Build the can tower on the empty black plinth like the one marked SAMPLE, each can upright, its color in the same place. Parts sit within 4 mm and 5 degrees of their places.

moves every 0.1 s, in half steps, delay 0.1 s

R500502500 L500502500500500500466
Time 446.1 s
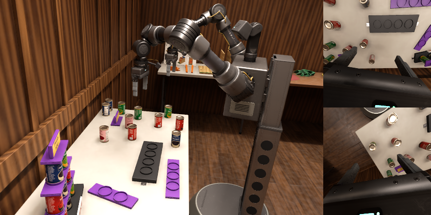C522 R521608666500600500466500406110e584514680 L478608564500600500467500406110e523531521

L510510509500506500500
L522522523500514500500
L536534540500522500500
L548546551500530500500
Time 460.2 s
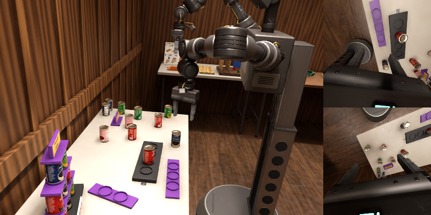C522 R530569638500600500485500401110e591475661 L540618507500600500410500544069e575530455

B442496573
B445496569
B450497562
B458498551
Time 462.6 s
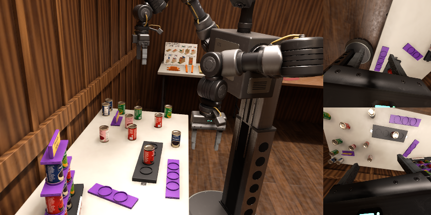C522 R472569561500600500529500404110e512474608 L537618447500600500400500501069e582530414

B553501513
R504500501 B546501511
B537501508
B529500506
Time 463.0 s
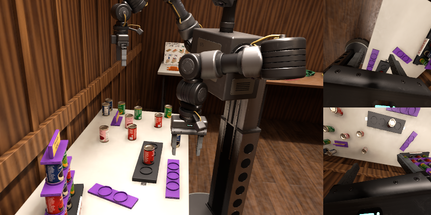C522 R452569549500600500533500406110e492474599 L522618438500600500400500497069e570530407

B520500503
B511500502
hold
hold
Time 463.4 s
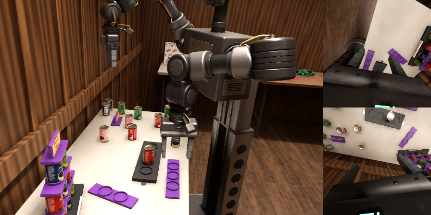C522 R445569545500600500534500406110e486474596 L516618435500600500400500496069e566530405

hold
hold
hold
hold
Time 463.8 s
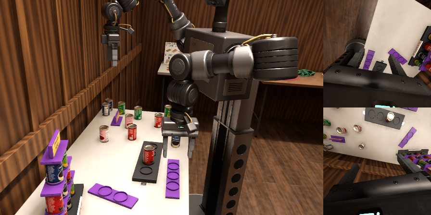C522 R447569545500600500534500406110e487474596 L517618435500600500400500496069e566530405

hold
hold
R501504504500502500466
R496516522500508500500
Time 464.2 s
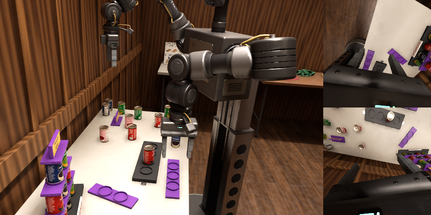C522 R446569545500600500534500406110e486474596 L517618435500600500400500496069e565530405

R489530545500518500500
R484546570500528500500e463514556
R483556587500534500500e452522574
R483562597500538500500e449530583
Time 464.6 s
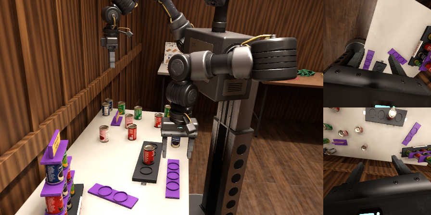C522 R444576555500600500520500402076e480477606 L517618435500600500400500496069e565530405

R480564598500540500500e450536586
R481562596500538500500e446548595
R481562596500540500500e443562604
R480564598500540500500e446574609
